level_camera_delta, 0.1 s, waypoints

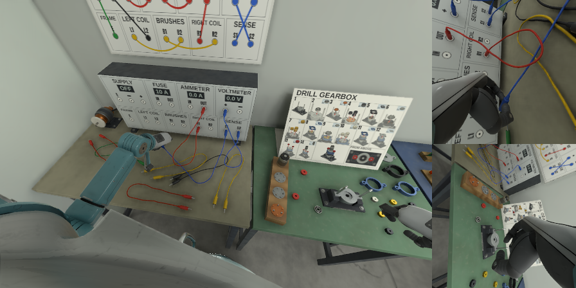R 468 456 104, 35 92 19, -47 0 88, 11, tips 18 28 106, 17 66 108, 6 43 74. L -249 578 468, -36 85 39, -73 0 -69, 1, tips 18 -35 106, 18 -58 108, 6 -44 67. Base. Head 21 51. Camera 619, 0 77 64, 100 0 0

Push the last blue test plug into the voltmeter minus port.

R500500500500498500499t500500500i500500499m500500500 L498484478500508500499t500496498i501504498m500500498 B500500500
